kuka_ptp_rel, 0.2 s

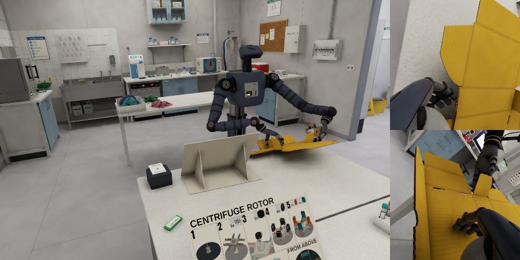R joints 20 30 -50 113 24 -52 -4, 470 -24 15, 32 5 -94, 51 83 22, 76, tips 14 1 125, 21 89 126, 4 96 124, -13 96 122, -28 96 107. L joints 42 32 -29 69 85 -77 48, 602 161 112, -33 -87 -36, -77 4 63, 66, tips 15 -7 125, 20 -88 125, 4 -87 125, -12 -88 121, -28 -90 109. Torso joints 723. Base. Camera 1778 -1068 726, -89 31 -34, 34 94 -5

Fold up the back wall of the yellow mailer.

R: PTP_REL {A1 -0.04, A2 0.05, A3 0.02, A4 0.06, A5 0.00, A6 0.02, A7 0.01}
R: GRIP(74.2)
R: SET_thumb({thumb_x -0.1, thumb_y -5.0, thumb_z -0.1})
R: SET_index({index_x -0.5, index_y 1.9, index_z 0.7})
R: SET_middle({middle_x -0.1, middle_y 1.0, middle_z 0.1})
L: PTP_REL {A1 1.61, A2 -1.66, A3 -1.57, A4 -0.25, A5 -1.28, A6 -0.31, A7 -5.73}
L: GRIP(65.9)
L: SET_index({index_x 0.4, index_y 1.0, index_z -0.2})
